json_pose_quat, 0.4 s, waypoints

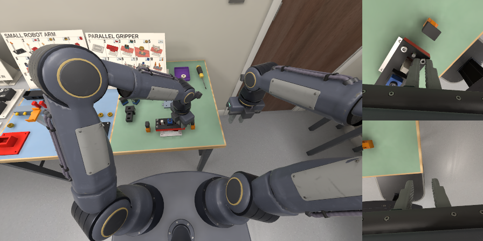R 337 -249 172, 0 0 -100, 0 -100 0, 32. L 384 -35 80, 0 -1 -100, -86 -51 1, 9. Base. Head -4 58. Camera 41 -6 670, 53 -4 -85, -7 -100 0
{"right": {"position": [0.337, -0.249, 0.172], "rotation": [0.001, 1.000, 0.001, 0.002], "gripper": 0.032}, "left": {"position": [0.384, -0.035, 0.080], "rotation": [0.003, 0.870, -0.493, 0.000], "gripper": 0.009}, "base": [0.000, 0.000, 0.000], "head": [-0.071, 1.014]}

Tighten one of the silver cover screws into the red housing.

{"right": {"position": [0.337, -0.249, 0.173], "rotation": [-0.001, 1.000, 0.002, 0.001]}, "left": {"position": [0.385, -0.034, 0.080], "rotation": [0.000, 0.858, -0.513, 0.000], "gripper": 0.007}}
